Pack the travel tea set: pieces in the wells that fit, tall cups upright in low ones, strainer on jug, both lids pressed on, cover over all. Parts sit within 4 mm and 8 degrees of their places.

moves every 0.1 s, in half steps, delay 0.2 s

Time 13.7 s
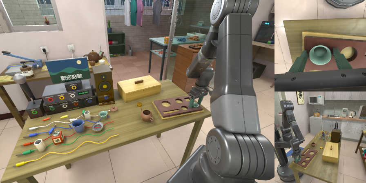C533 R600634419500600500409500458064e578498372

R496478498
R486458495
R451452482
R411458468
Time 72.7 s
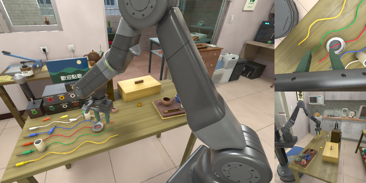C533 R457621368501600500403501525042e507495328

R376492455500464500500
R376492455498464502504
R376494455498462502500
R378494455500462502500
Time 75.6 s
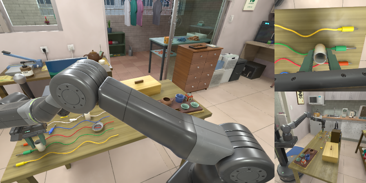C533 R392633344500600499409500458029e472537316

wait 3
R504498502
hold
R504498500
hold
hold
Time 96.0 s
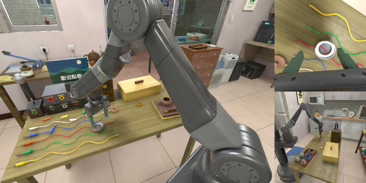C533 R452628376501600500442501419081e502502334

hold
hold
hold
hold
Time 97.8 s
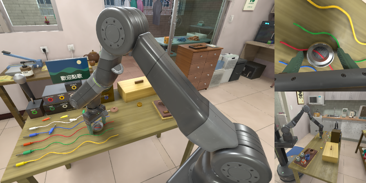C533 R450640376500600499443499418081e495510337

R502498500
hold
hold
hold
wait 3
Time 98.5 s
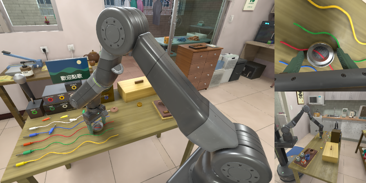C533 R450640376500600499443499418068e495510337

hold
hold
hold
R502498498
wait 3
R504480502
R512460505
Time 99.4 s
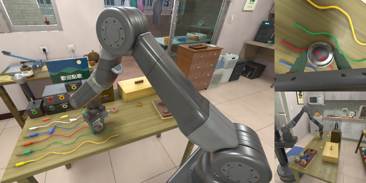C533 R450640376500600499443499418061e495510337

R548450521
R583452536
R608462546
R616474550
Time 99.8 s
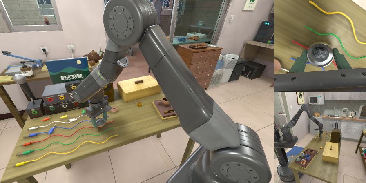C533 R457632379500600500443499418061e500505337

R620480551
R620482551
R620482551
R620484551
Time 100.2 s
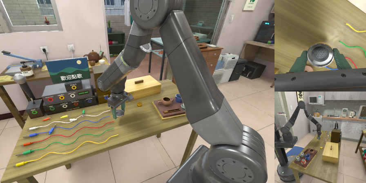C533 R482627390499600499443499418061e514496342

R618482552
R618482552
R620482551
R620484551
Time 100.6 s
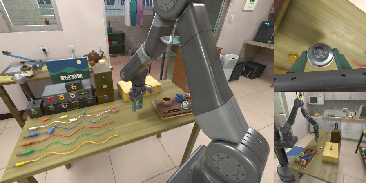C533 R508623402499600499443499418061e529492349

R618482552
R618482552
R618482552
R618482552
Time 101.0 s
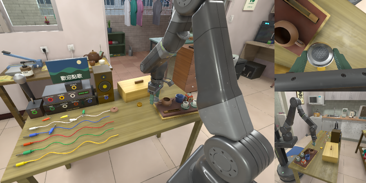C533 R534619413499600499443499418061e543489355

R618484552
R616488552
R612496548
R599506541
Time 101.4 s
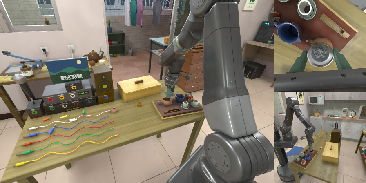C533 R560616425499600499443499418061e556490361

R564520527
R529528512
R508520501
hold
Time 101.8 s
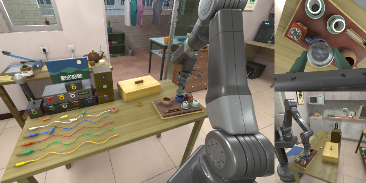C533 R578619433499600499443499418061e566495368

hold
hold
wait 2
R498498498
R496498496
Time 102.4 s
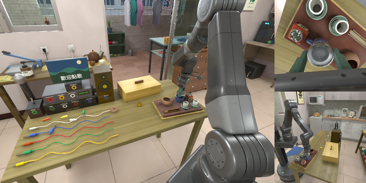C533 R579621433499600499443499418061e566496370

hold
hold
hold
R500506498502502500500
R502516498
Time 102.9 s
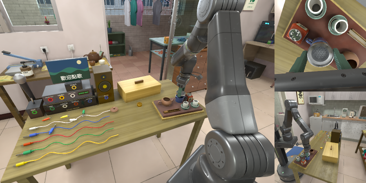C533 R578621433500600499443499418061e566496370

R500520498
R500518498
R500512498
R500506498500500500513
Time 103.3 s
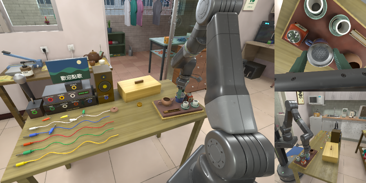C533 R578624433500600500442500418061e566497371

R500500498
hold
hold
hold
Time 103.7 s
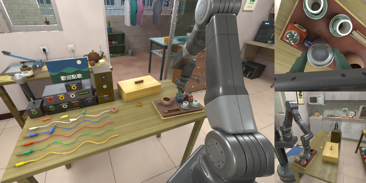C533 R578626433500600500442500418062e566498373

hold
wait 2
R498478496
R490460495502500500496
R451458490502502500500
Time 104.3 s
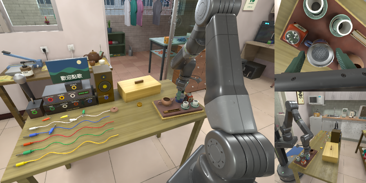C533 R578625433500600500442499418074e566498373

R410468482500504500491
R384486480500504500500
R374500479500506500491
R372508477500506500500
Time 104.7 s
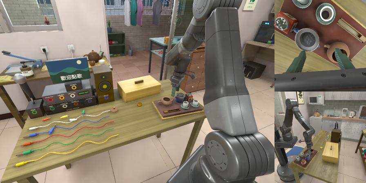C533 R565618431500600501441500419065e561494366

R374508477500506500495
R374508475500506500500
R372508475500506502496
R372508477500506502500
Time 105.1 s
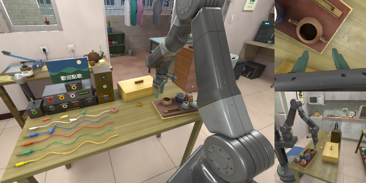C533 R537620426501600501437501422056e546494363

R374510479500506502495
R374510477500504502500
R374508477500504502496
R374510479500506500500
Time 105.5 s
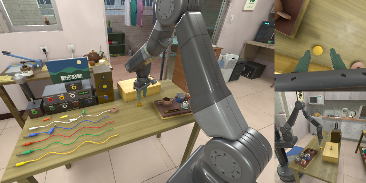C533 R508622422500600501434501425047e532497360

R376510479500506500496
R382514479500506502500
R394518482
R429524487500502502500
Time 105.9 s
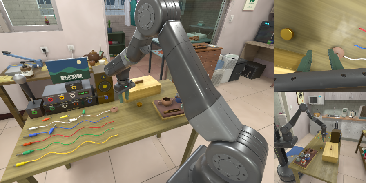C533 R480624417501600501431501428039e517503357

R463524493
R488514497
R500504500
hold
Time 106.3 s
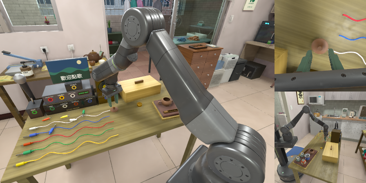C533 R467630414500600501429501429039e508510356

hold
hold
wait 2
R504498500
hold
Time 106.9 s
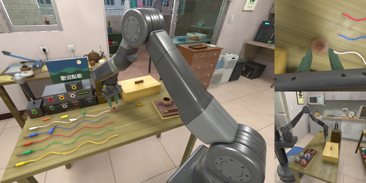C533 R467630414500600501430500429039e507511356

hold
hold
R502516500498502500500
R502532500
R502536500
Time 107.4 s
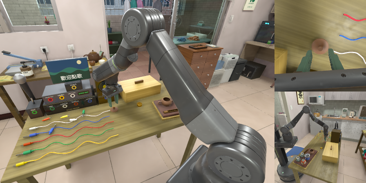C533 R467630415500600501429500429039e507511357

R502530498
R502516498
hold
R502500500
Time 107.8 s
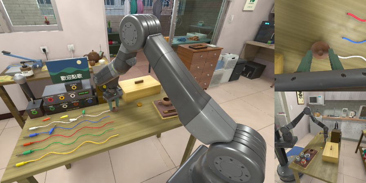C533 R467637415500600500429500430039e505515359

R502500500500500500470
hold
hold
hold
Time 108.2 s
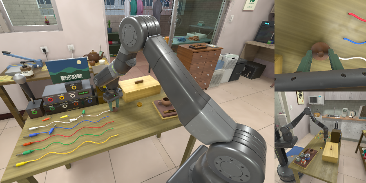C533 R467638415500600500429500430039e505515359

hold
hold
hold
hold
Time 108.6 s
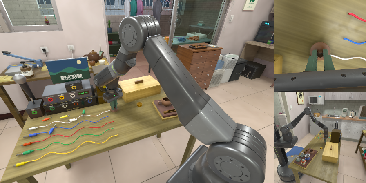C533 R467638415500600500429500430013e505515359

R504476500
R516456501500502500500
R554446504500506500500
R593448509500510500500
R619456513500514500500
R629466513500516498500
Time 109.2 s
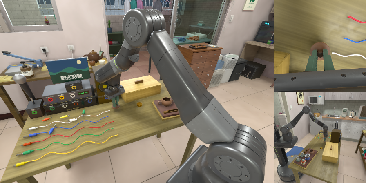C533 R472631415500600500428500431013e510509358

R633472514500516498500
R633472514500514500500
R631474512500514500500
R631474512500516498500
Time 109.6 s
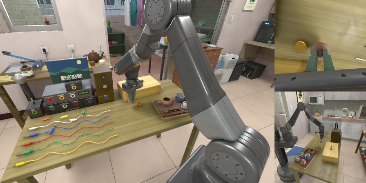C533 R500622419500600500420500440013e526499358

R631474514500516498500
R631476514500514498500
R627486513500514498500
R615498512500514498500
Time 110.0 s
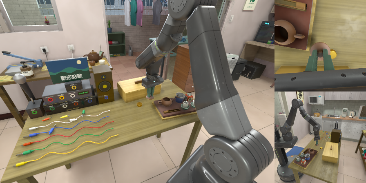C533 R529617422499600500414499449013e542492359

R577516506
R536528501502504500500
R510520499
hold
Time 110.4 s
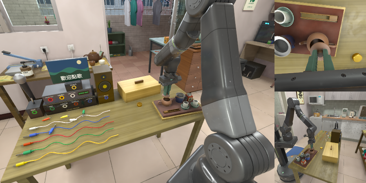C533 R553617425500600499410499457013e553491361

hold
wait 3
R498498496
hold
hold
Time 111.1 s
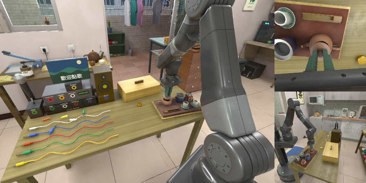C533 R554620425500600500409500458013e554492363

hold
R500502498
R500508496
R500512496
R500514496
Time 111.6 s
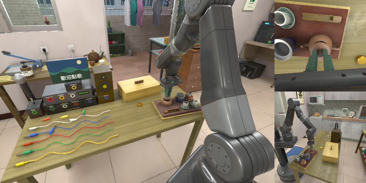C533 R554620425500600500409500458013e553492363

R500516498
R500516498
R500516498
R500520496
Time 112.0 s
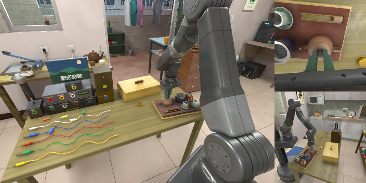C533 R554623425500600500409500458013e553494365

R500514496
R502506496
R502502496
R500498496498500498513
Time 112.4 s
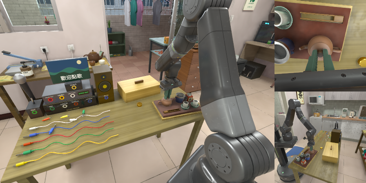C533 R554623425500600501409500458013e553494365

hold
R500498498
hold
hold
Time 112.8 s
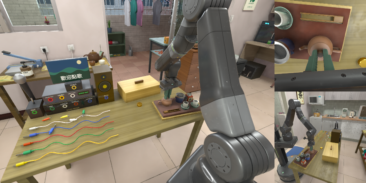C533 R553623425500600500409500458013e553494365

hold
R494478498
R480462499500500500511
R438474503
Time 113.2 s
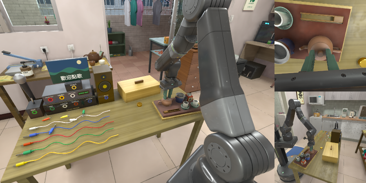C533 R553622425500600500409500458026e553493364

R396500508500500500510
R374522509
R370532509500500502509
R376538509
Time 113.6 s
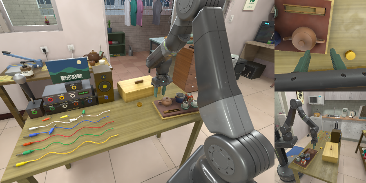C533 R537620426501600499409500458047e547493362

R390540508
R424540504
R462534501
R488518501
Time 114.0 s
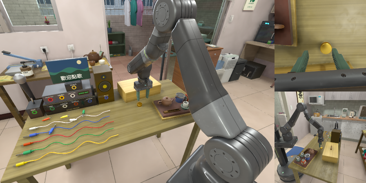C533 R510630428501600499409500458056e529504367

R498506498502500500503
hold
R502498498
hold
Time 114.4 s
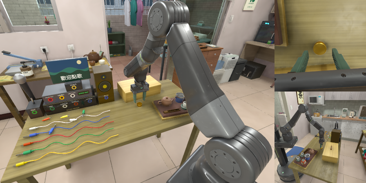C533 R508632428501600500409500458056e527506368

hold
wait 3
R502498500
hold
hold
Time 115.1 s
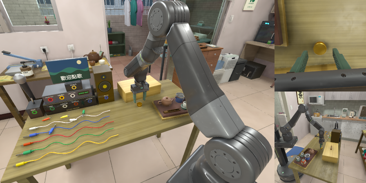C533 R509632428500600500409500458059e527506368

hold
R502516498
R502534498500498502500
R500538498
R500532498500500500500
